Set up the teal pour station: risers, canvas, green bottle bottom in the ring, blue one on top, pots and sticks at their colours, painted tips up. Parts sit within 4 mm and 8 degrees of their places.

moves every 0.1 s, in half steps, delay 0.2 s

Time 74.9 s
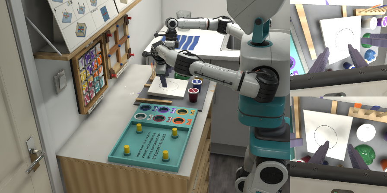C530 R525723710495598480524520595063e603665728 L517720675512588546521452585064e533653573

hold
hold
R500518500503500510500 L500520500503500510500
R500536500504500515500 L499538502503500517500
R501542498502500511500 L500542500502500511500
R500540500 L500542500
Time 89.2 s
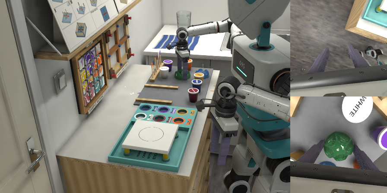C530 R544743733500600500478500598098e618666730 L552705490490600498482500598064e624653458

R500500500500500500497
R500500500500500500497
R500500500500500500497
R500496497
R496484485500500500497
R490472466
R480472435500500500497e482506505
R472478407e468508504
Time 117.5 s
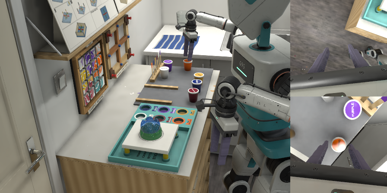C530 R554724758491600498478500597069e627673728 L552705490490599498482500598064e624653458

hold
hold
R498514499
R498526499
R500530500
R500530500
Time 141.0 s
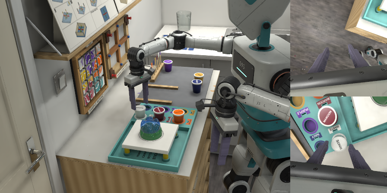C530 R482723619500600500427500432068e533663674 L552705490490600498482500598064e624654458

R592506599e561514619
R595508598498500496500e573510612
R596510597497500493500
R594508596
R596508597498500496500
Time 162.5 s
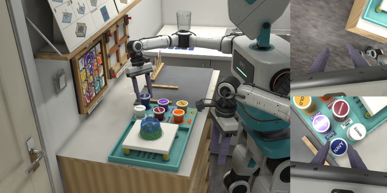C530 R488727637514596474412500453056e542671695 L552705490490599498482500598064e624653458

R502502501
R502506501
R502518501
R500528500
R500524500
R500512500500500500512
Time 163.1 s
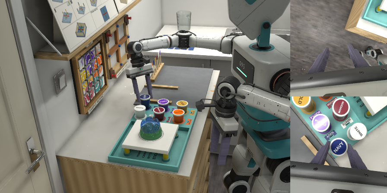C530 R488729637514596474412500453056e542672695 L552705490490600498482500598064e624653458

hold
hold
hold
hold
hold
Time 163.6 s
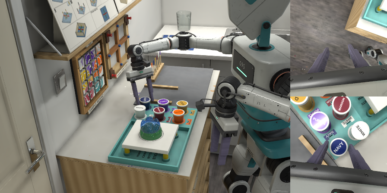C530 R488732637514596474412500453068e543673695 L552705490490600498482500598064e624653458

R500476500
R500452503
R503432520500504500500e505468511
R506426543502512501460e515466528
R508446579506520502460e534476546
R513474607506526502460e551486560
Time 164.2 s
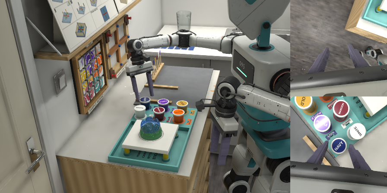C530 R489723639513596474411500454068e543669696 L552705490490600498482500598064e624653458

R514488622506530502500
R516490624509532501476
R514486622509530501500
R514488622509530501500
R516490624510530500500
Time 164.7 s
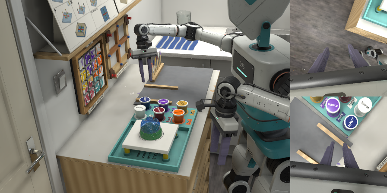C530 R491715664506597476403500475028e556666711 L552705490490600498482500598064e624654458

R516490624510532500500
R514488622508532499500e538492522
R515488621508530499500e532492517
R515492611508526499500e524494512
R512496597508524499500
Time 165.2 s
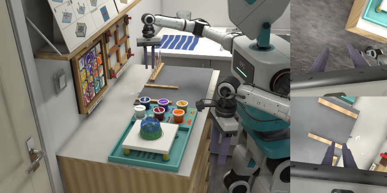C530 R496711698499599483400500505024e569665720 L552705490490600498482500598064e624653458

R508502569506518499500
R506510543504510498500
R502512521503504500500
R500508507502502501500
hold
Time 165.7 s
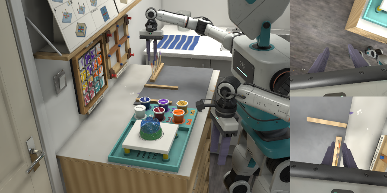C530 R499711724498599489404501526024e573664722 L552705490490600498482500598064e624653458

hold
hold
R497518500
R497536500
R499544502
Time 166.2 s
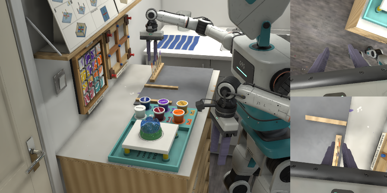C530 R499712725497599490404500527024e573664722 L552705490490600498482500598064e624653458

R499540502
R500528500
R500516500500500500476
R500506500
hold
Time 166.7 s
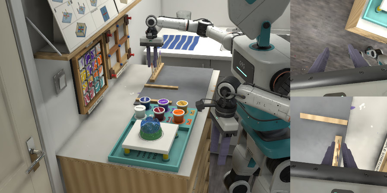C530 R499722725497599490404500527024e574666723 L552705490490600498482500598064e624653458

hold
hold
hold
hold
hold
R500498500
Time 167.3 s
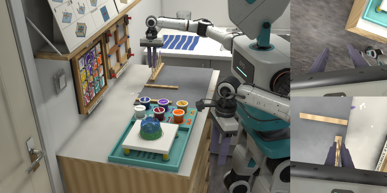C530 R499722725497599490404500527004e574666723 L552705490490600498482500598064e624653458

R500486500
R500472500
R500460500
R501456496
R507468476
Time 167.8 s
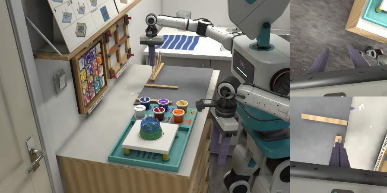C530 R499718725497599490404500527001e574666723 L552705490490600498482500598064e624653458

R516484450
R525490422
R531486400
R536484386
R540484381
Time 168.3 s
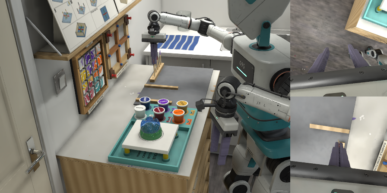C530 R503711712497600491404500527001e576665724 L552705490490600498482500598064e624653458

R538484380498502499500e495494497
R538484380e484490491
R538482380e470492486
R538482380e462490481
R536482379
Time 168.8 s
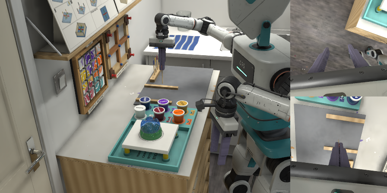C530 R513707680496600491404499528001e577664724 L552705490490600498482500598064e624653458

R538482377
R539484378
R538484380
R536486379498502499500e431472439
R536488379
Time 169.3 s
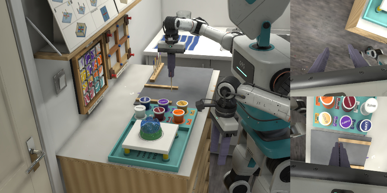C530 R524702647497600491404499528001e563661716 L552705490490600498482500598064e624653458

R538492380
R538496380
R537504382
R536518390
R523548426
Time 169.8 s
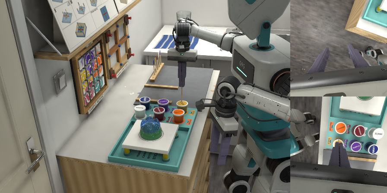C530 R533700617497600491404499529001e544654695 L552705490490600498482500598064e624653458

R511574464e486524475
R504570488
R501546498
R500526500
hold
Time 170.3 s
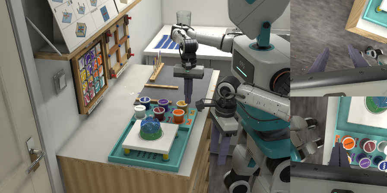C530 R539714600497600491404500529001e536657681 L552705490490599498482500598064e624653458

R499502502
hold
R500500500
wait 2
R500502500
R501504498
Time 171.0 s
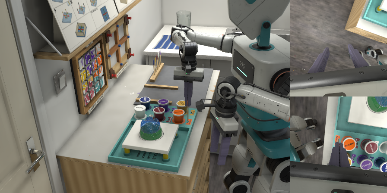C530 R539717600497599490404500529001e536659681 L552705490490600498482500598064e624653458

R501506498
R500508500
R500508500
R500510500
R502512501
